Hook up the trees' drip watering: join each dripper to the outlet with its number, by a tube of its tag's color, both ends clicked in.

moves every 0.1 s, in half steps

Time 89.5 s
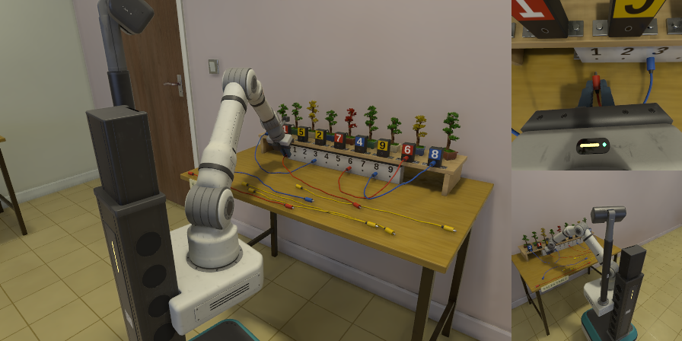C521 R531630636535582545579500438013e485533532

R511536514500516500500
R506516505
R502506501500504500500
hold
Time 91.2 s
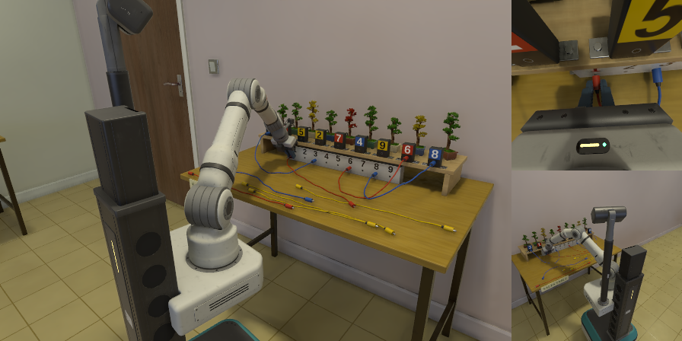C521 R537633643538582542575500434013e489542540

R522498525
hold
hold
hold
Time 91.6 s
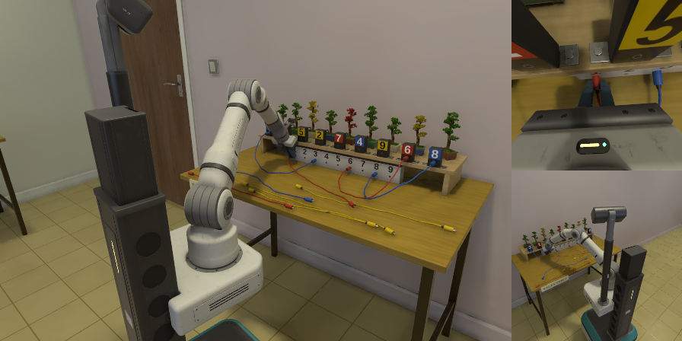C521 R538633643538582542575500434013e489543540

R512500512
R506500507
R502500501503500497500
R499500497503500499500
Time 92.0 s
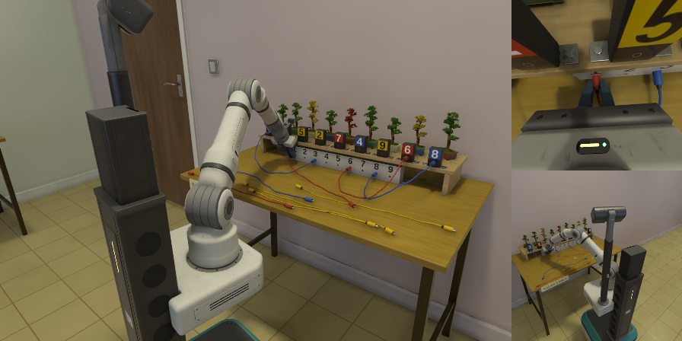C521 R538633643538582543575500434013e489542540

hold
hold
R499498497500500500513
hold
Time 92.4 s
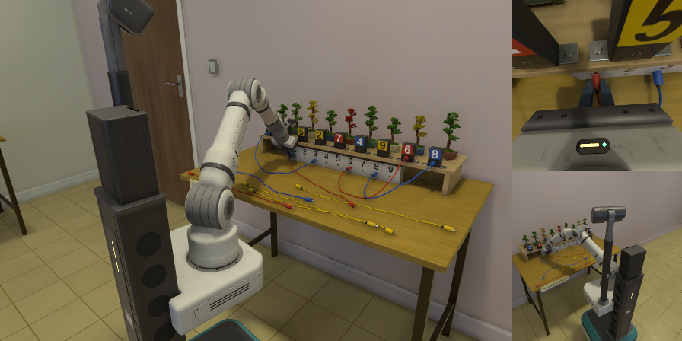C521 R538633643538581544575500434013e489541540

hold
hold
R498498499
R494490495
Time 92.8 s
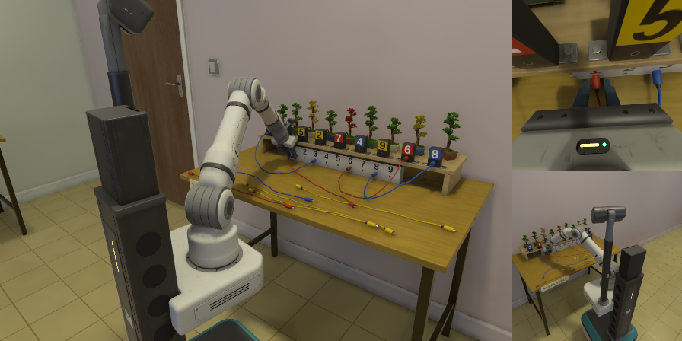C521 R538633643538581544575500434026e489541539

R488478488500504500500
R480464471500510500500
R475458454500516500500
R475466434500526500500
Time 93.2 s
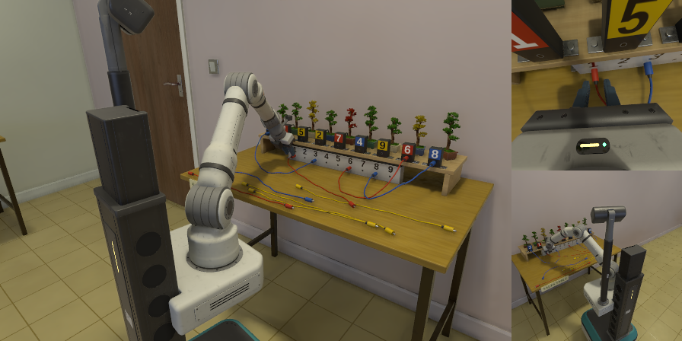C521 R534627638541581542571500430026e485535535

R481482421500534500500
R491496417498540499500
R505496417498542499500
R516496417500542500500
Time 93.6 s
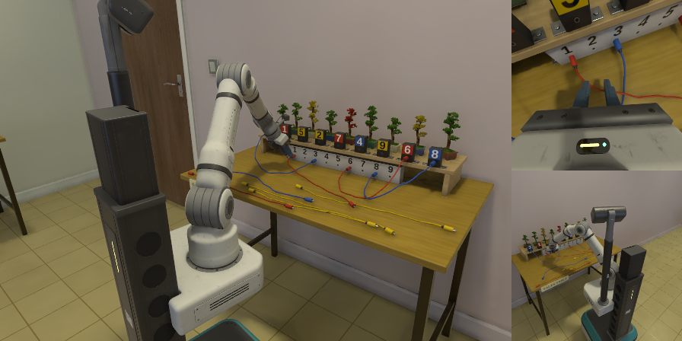C521 R532625622550581530551500414026e481528528

R523496416500540500500
R527498416500540500500
R528496418500540500500
R531496417500540500500
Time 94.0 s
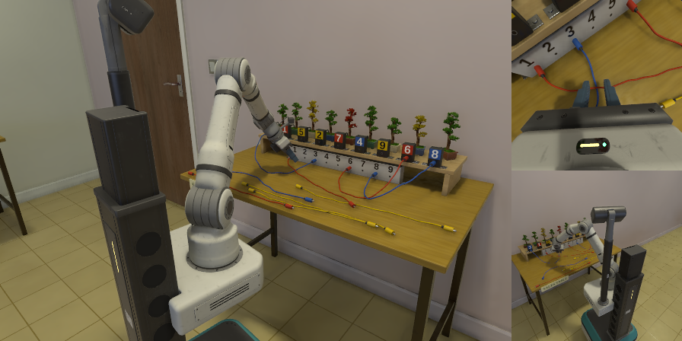C521 R537624605556581515525501403026e481524522

R531496417498540499500
R531498417497540501500
R528496418499540502500
R529494417500540500500
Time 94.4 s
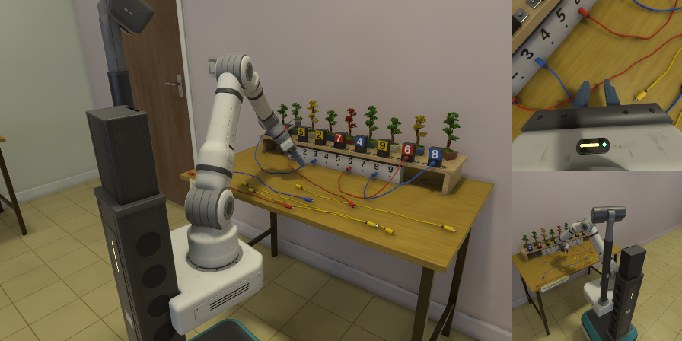C521 R543623589558582499498500400026e483521518

R529496417500540500500
R531498417498540499500
R531496417500540500500
R530496419500540500500
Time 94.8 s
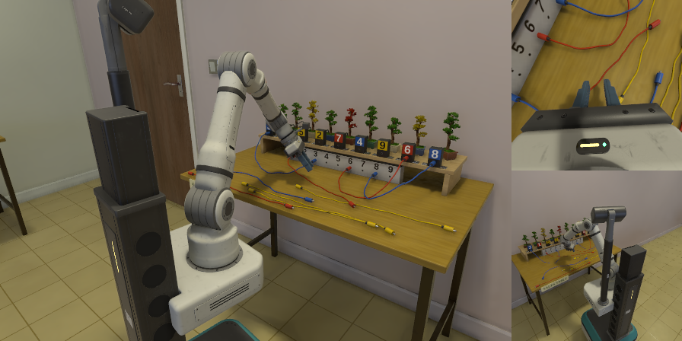C521 R550623572555582483470501404026e485520514

R528496418500540500500
R528496418498540499500
R529496417498540499500
R531496417500540500500
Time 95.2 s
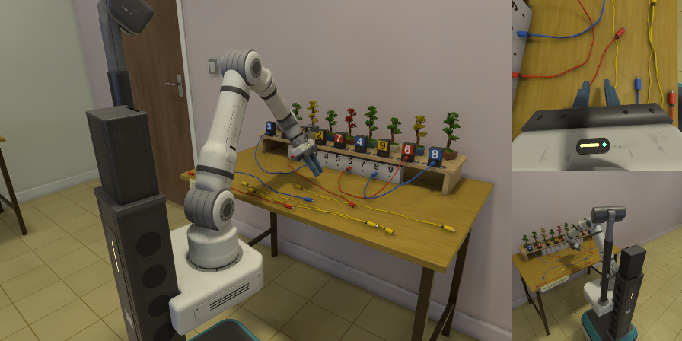C521 R556622555549582469445501416026e489518509

R531496417500540500500
R528496418500540500500
R528496418500540500500
R530496419500540500500
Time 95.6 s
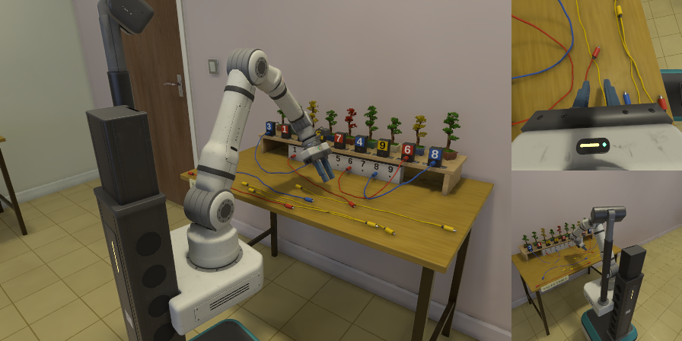C521 R562621539538582457424501435026e494518505

R535496423500540500500
R538496431497540501500
R542498440498540499500
R550502463500538500500
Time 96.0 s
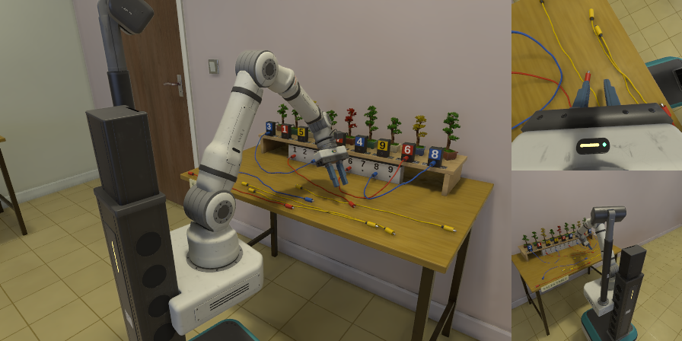C521 R569621525524582448409500458026e500519502

R551508484500532500500
R538514499500524500500
R517518501498516499500
R504512500
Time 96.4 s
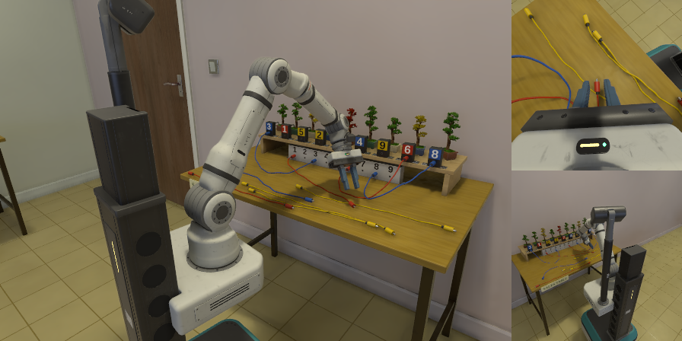C521 R577623523514582444403500476026e509525505

hold
hold
hold
R499508502
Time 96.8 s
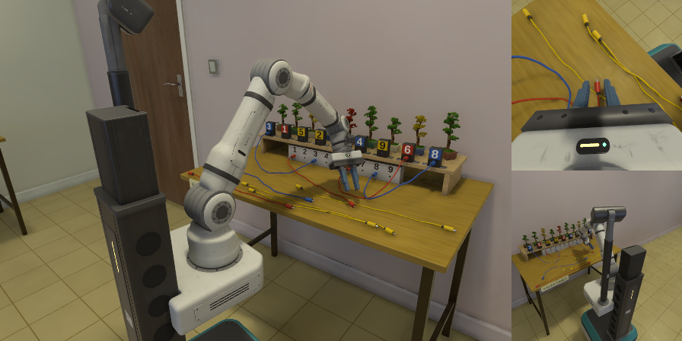C521 R577624523514582444403500476026e509525505

R501518503
R500534504
R500544504
R500548504
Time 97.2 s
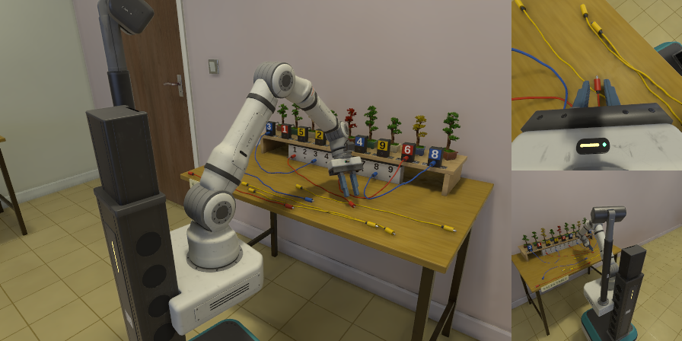C521 R577631524514582444403500476026e512528507

R501542503
R502532501
R500522500502500501500
R500512500
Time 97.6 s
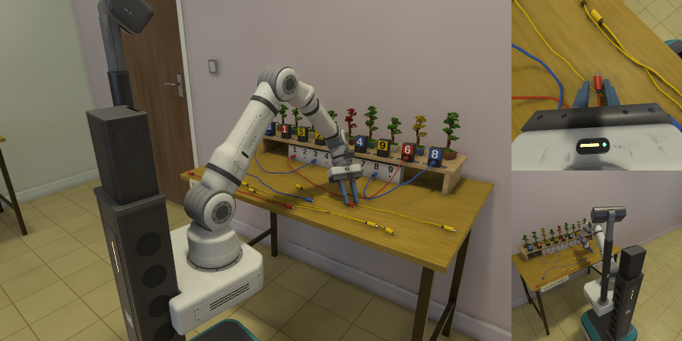C521 R577637524513582444403500476026e514531510

hold
hold
R500500500500500500474
hold
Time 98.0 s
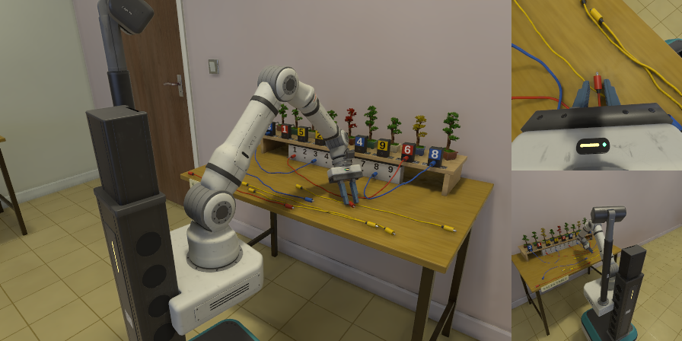C521 R577637524513582444403500476022e514531510

hold
hold
hold
hold
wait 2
